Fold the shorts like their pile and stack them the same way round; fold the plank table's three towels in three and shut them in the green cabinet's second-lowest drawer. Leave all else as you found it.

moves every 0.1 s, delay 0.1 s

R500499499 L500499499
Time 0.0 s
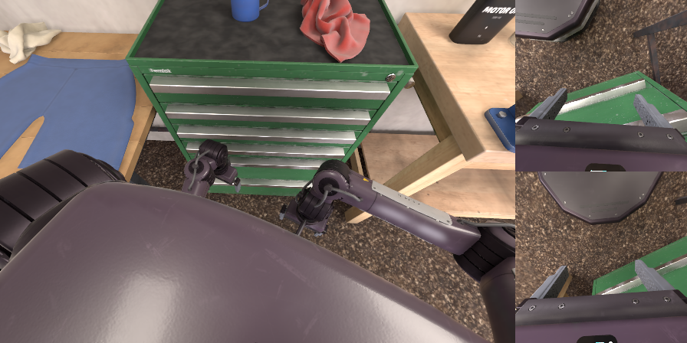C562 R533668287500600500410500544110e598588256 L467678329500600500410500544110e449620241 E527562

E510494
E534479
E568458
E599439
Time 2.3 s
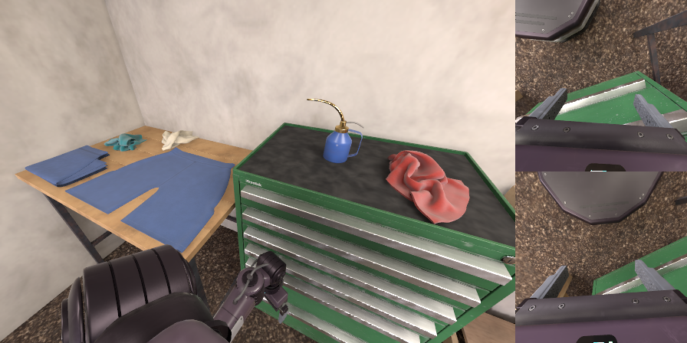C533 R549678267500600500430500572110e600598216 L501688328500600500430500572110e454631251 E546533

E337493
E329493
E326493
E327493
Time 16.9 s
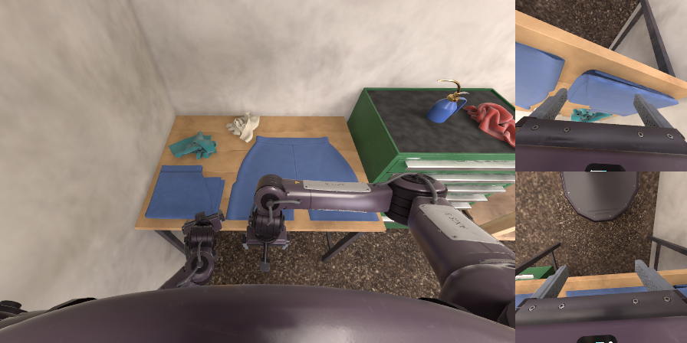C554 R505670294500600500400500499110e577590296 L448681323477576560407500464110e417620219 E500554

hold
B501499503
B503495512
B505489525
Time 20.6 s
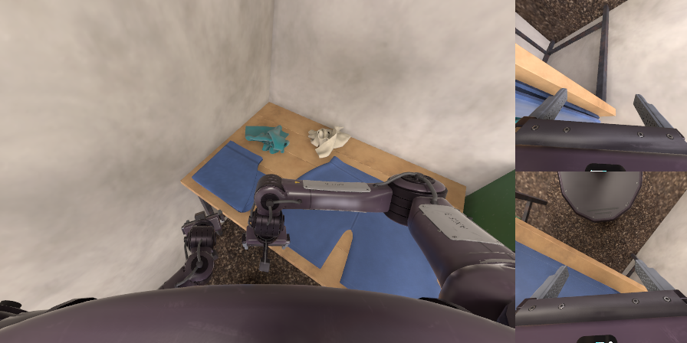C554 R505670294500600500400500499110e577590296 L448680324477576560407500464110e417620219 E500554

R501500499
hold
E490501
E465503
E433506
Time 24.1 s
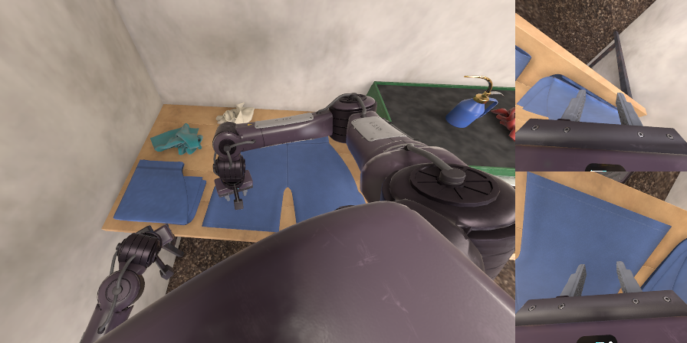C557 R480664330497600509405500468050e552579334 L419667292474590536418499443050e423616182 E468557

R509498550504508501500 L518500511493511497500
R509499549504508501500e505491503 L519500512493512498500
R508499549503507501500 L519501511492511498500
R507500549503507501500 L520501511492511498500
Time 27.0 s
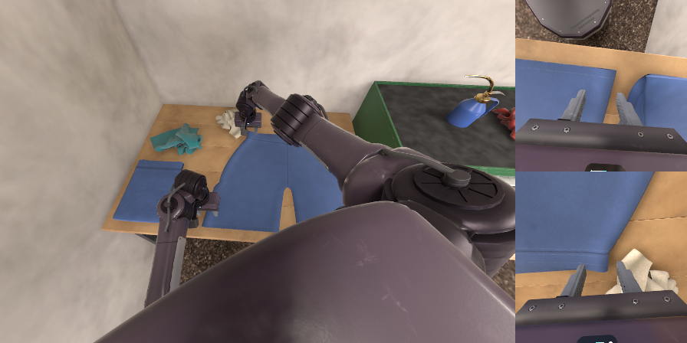C557 R489673413501597525400499504050e521577330 L455673314500600500400500504050e452623224 E468557

hold
L499500498
hold
L499500499
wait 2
R501498496
R502501497502501499500e503507498 L500504498
R502505498504501499500e508513497 L500509498
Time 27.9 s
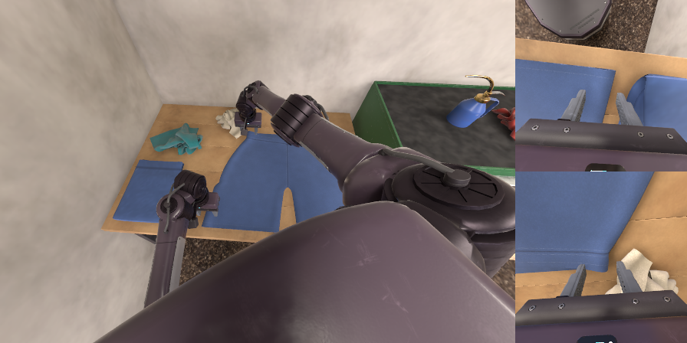C557 R489673414501597525400499504050e521577330 L454673314500600500400500504050e452623224 E468557

R503508498505500499500 L500511497
R503509497506500500500 L500511498500501500500
R502508497506500500500 L500512498
R502507497505500500500 L500510498
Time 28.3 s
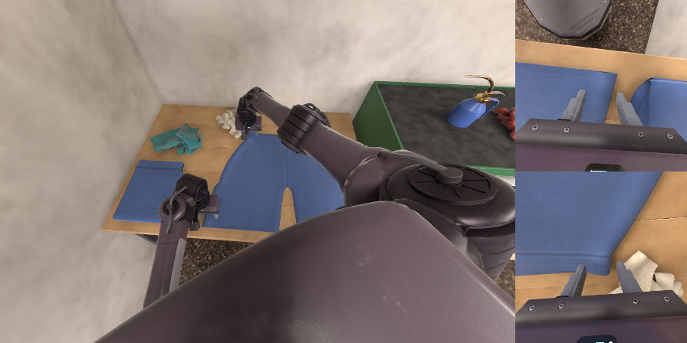C557 R490677414502595531400500505050e526584329 L454678313500600500400500505050e451623223 E468557

R500503498 L500505498
hold
hold
hold
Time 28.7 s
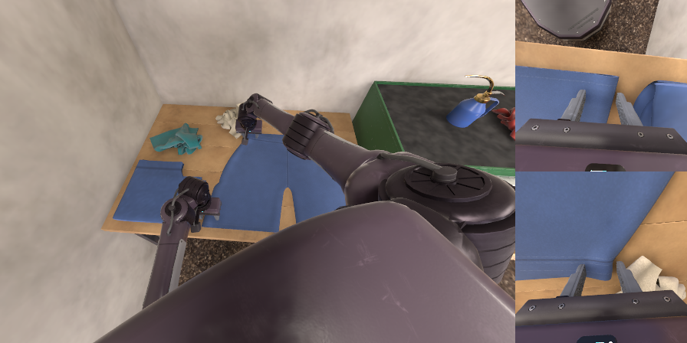C557 R490680414502594535400500505050e528587328 L454681313500600500400500505050e450623223 E468557

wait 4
L500499499
hold
hold
hold
R501499497 L500501498
R501501498 L500503498
R501501498 L500504498
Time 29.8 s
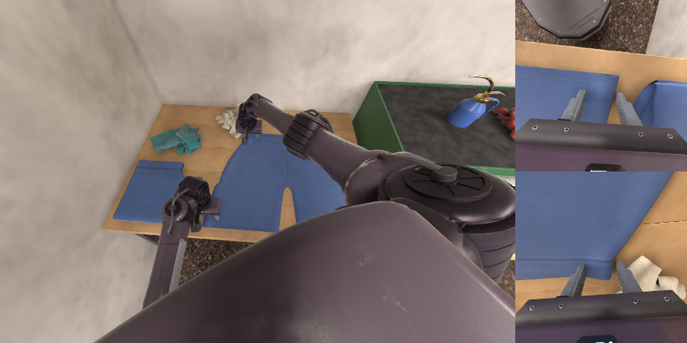C557 R490680414502594535400500505050e528586328 L455681313500600500400500505050e450623223 E468557

R500501498 L499503499
R501501497 L500503499
L500504499
R501501497 L500504499
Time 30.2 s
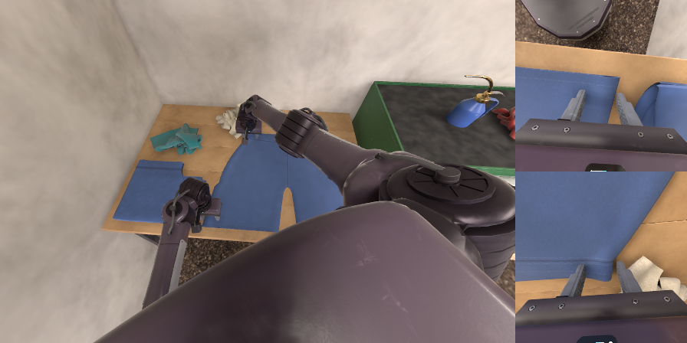C557 R490681415502594535400500506050e523585328 L455682313500600500400500505050e450623224 E468557

hold
hold
R501502497
hold
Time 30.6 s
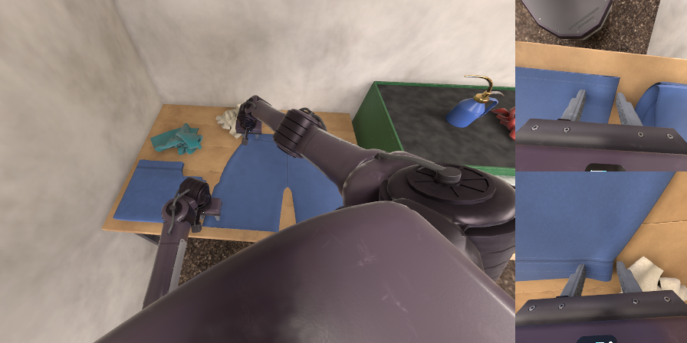C557 R490681416502593535400500505050e522584328 L455682314501600500400501505050e450623225 E468557

hold
R501501497500500500497 L500503499500500501497
hold
hold
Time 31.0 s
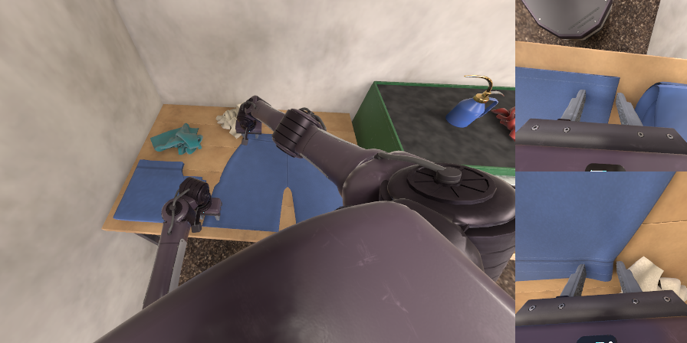C557 R490681416503593535400501506050e522584328 L455682314501600500400501505049e450623225 E468557

hold
L499502498500500501497
R500501497500499501497
L498503498500499501497
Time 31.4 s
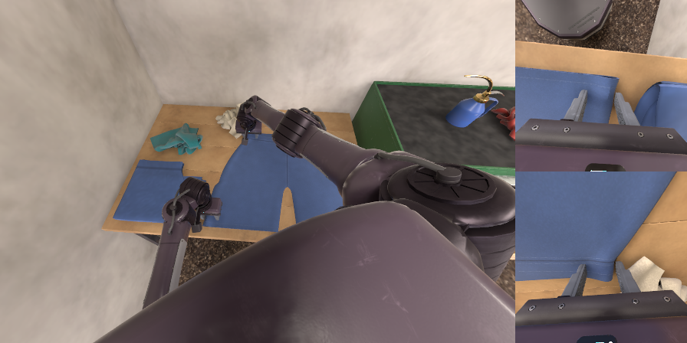C557 R490681416503593535400501506047e522584328 L455682314501600500400501506044e450623224 E468557

R500502497500500500497
L498503498500500501497
R500502497500500501497
L498504498500500501497
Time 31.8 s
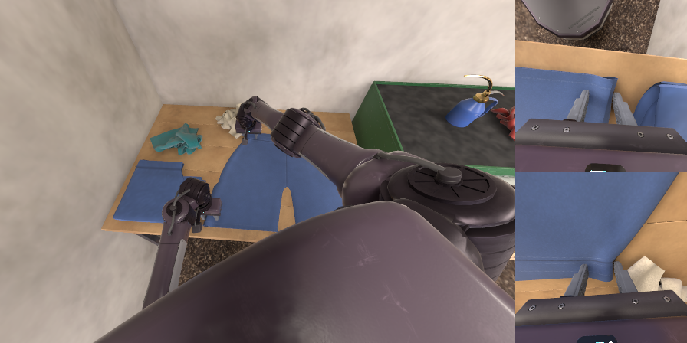C557 R490681416503594535400501505042e521584328 L455682314500600500400500505039e449623224 E468557

R500502496500499501497
L499503498499500500497
R500502497500500501497
L498503498500500501497
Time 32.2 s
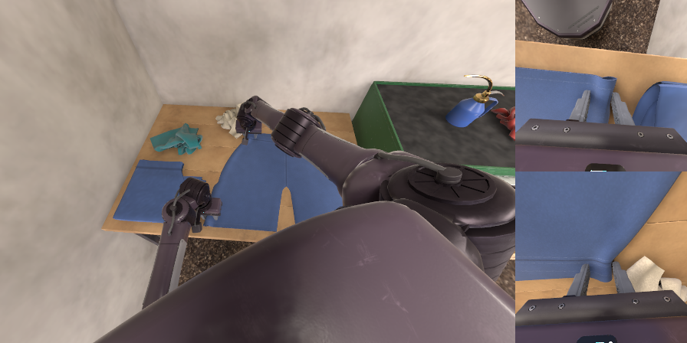C557 R490681416503594535400501505037e521584328 L455682314501600500400501505034e449623225 E468557

R500502496500500500497
L498503498500500501497
R500502496500500501497
L498504498499500501497
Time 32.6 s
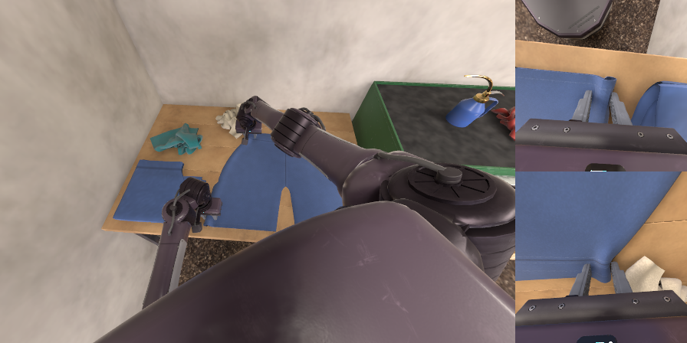C557 R490681416503593535400501505032e521584328 L455682314500600501400500505029e449623224 E468557

R500502496500500501497
L499503497500500501497
R500502496500500500497
L498504497500500500497
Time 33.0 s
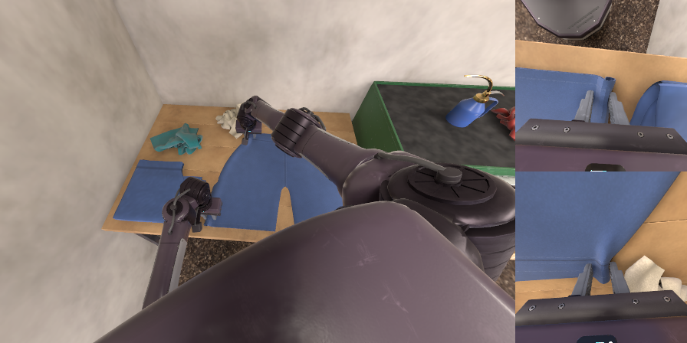C557 R490681416503593535400501505027e521584328 L455682314500600500400500505024e449623224 E468557

R500502496500499501497
L498504497499500501497
R500502496500500501497
L498504498499500501497
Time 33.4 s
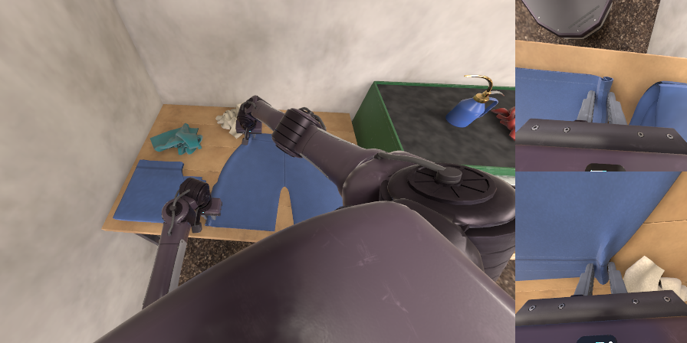C557 R490681416502593536400501505022e521584328 L455682314500600501400500505019e449623224 E468557

R500502496500500500497
L498503497500500500497
R499502496500500500497
R500502496 L499504498499500501497
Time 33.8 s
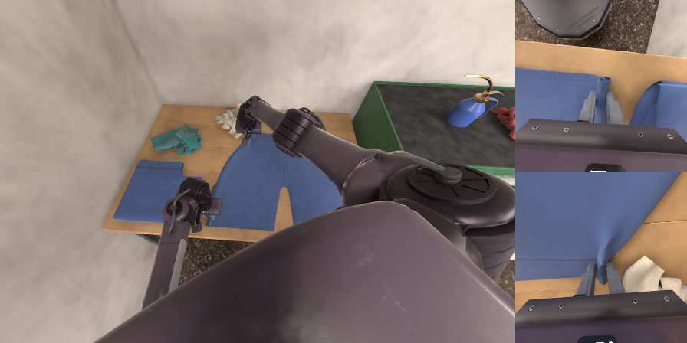C557 R490681416503593536400501505018e521584328 L455682314500600501400500505015e449623224 E468557

R500502496500500501497
hold
R500502496499500501497
hold
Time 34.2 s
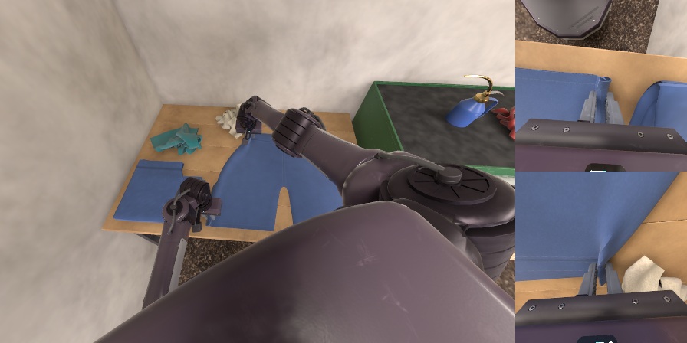C557 R490681416503593536400501506014e521584328 L455682314500600500400500506014e449623225 E468557

R500503496500499500497
hold
R501503496500500500497
L499505497
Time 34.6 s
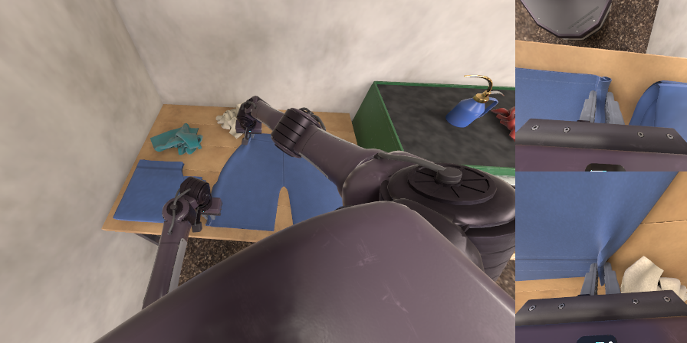C557 R490681416502593535400501505010e521584328 L455682314500600500400500506014e449623225 E468557

hold
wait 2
L499504497
R501502496
hold
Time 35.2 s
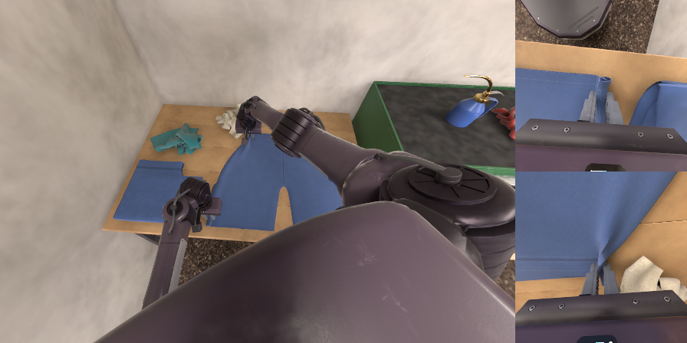C557 R490681416502593535400501505008e521584328 L455682314500600500400500505014e449623225 E468557

R502503497 L499505497
hold
R502502496
hold
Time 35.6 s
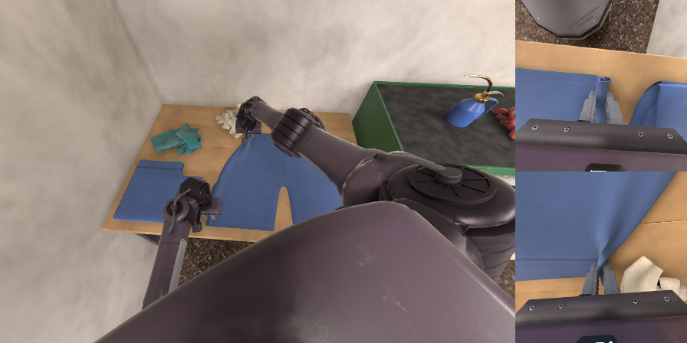C557 R490681416502593535400501505008e521584328 L455682314500600500400500505014e449623225 E468557

hold
L499504497
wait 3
R501503496500500500497 L499505497500500500494
hold
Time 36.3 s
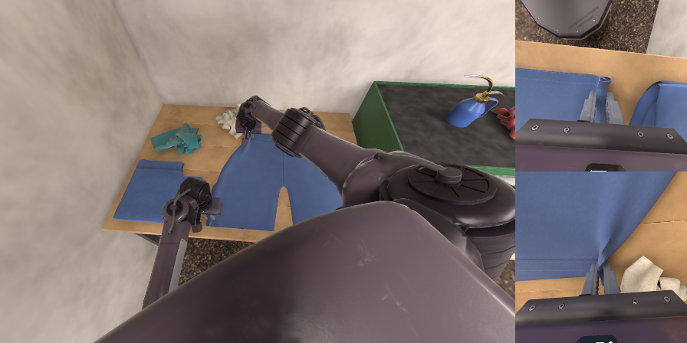C557 R490681416502593535400501505007e521584328 L455682314500600500400500505014e449623225 E468557

L499504497499500501494
hold
hold
hold
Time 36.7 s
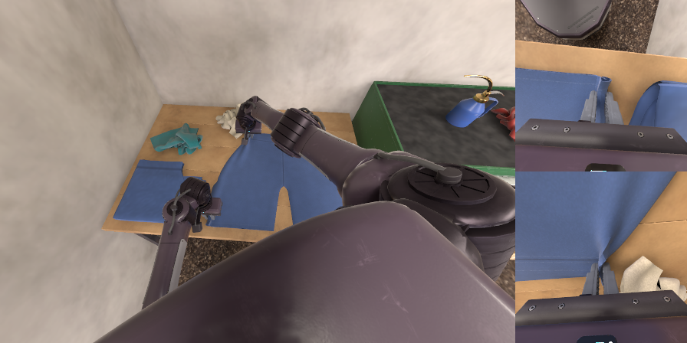C557 R489681416502593536400501505006e521584328 L455682314500600500400500505013e449623225 E468557

R502503497500500500497 L499505498500500500495
hold
hold
hold
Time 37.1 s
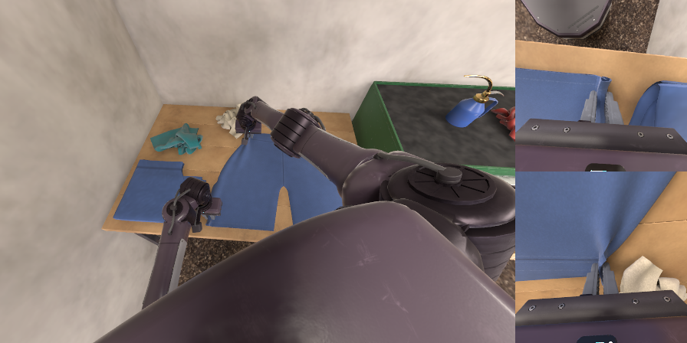C557 R489681416502593536400500505006e521584328 L455682314500600501400500506013e449623225 E468557

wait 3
R503500497e507504500 L499500498500499500500
R503498496e513507500 L500494498502499500500
R504494496e517508501 L502488498504500500492
R505490496e518507502 L504482498505500500500
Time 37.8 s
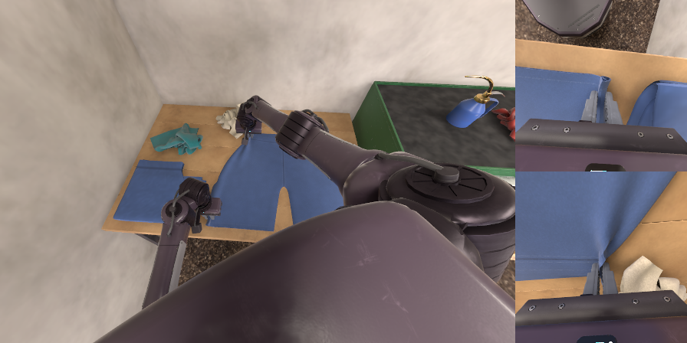C557 R490681415502594535400501505005e524585327 L455681313500600503400500505011e450623223 E468557

R506488495500500501500e516505502 L505478499506499500500
R505487496e513502501 L505477499507499500500
R505487496 L506477499507500500500
R504488496 L506478500507500499496
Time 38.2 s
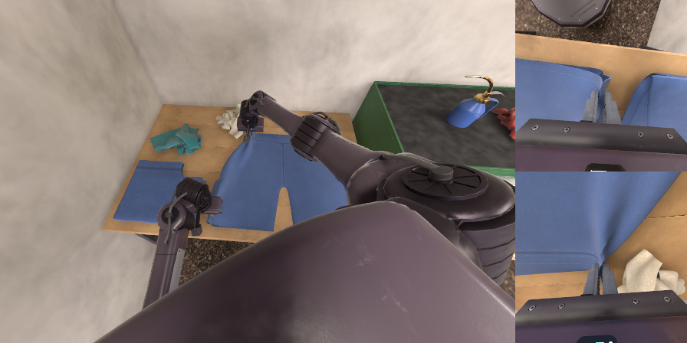C557 R492677415501594535400500505005e533588328 L457671313500599512400500504009e450624218 E468557

R505489498501500500500 L507478501508500499500
R505488499 L509479500508500500500
R506489497501500500500 L510478500508500500500
R507489498 L511478500508500499500
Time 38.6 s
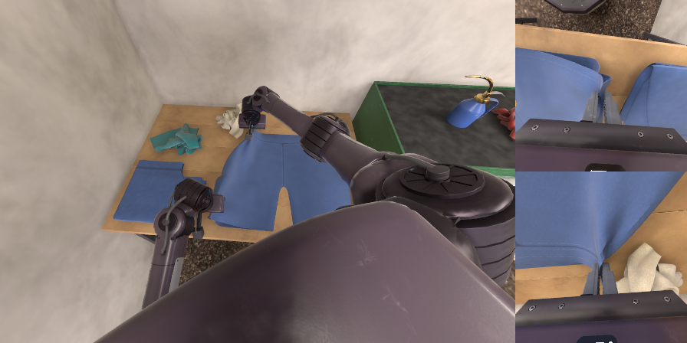C557 R494672415502593536400500505005e539590328 L461662314500597524400499504009e450625214 E468557

R506489499501500500500 L512479499508500499500
R506489499 L513480499508500500500
R507490498501500500500 L513481499508500500500
R507491499 L512482499507500499500
